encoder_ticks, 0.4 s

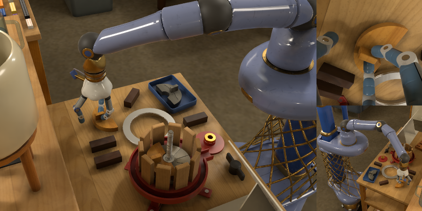R joints -10 74 -48 59 51 65 144, 655 -120 41, -1 0 -100, -100 -2 1, 40, tips 0 -58 146, 12 6 147, -12 6 147. Torso joints 517. Base. Camera 851 703 843, -32 -66 -68, -91 41 3
1936,2889,1507,2725,2627,2792,3690,40,0,-58,146,12,6,147,-12,6,147,517,0,0,2048

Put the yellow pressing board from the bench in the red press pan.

1874,2778,1470,2799,2587,2843,3601,25,0,-58,146,5,4,144,-7,6,145,517,0,0,2048
